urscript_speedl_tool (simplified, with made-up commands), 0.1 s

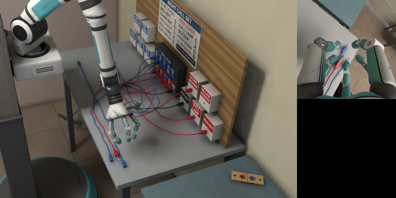R -42 1080 1158, 29 78 -55, -96 21 -21, 50, tips 0 -33 147, 32 -10 147, 19 26 146, -19 26 147, -32 -10 147. Base. Camera 1201, 3 60 80, 100 -5 0

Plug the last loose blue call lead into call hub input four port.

speedl(in_tool([-0.005, 0.042, 0.097, -0.26, 0.00, 0.29]), a=5)
rq_move(174)
set_thumb([0.000, 0.000, 0.000])
set_index([0.000, 0.000, 0.000])
set_middle([0.000, 0.000, 0.000])
set_ring([0.000, 0.000, 0.000])
set_little([0.000, 0.000, 0.000])
set_base([0.000, 0.000, 0.00])
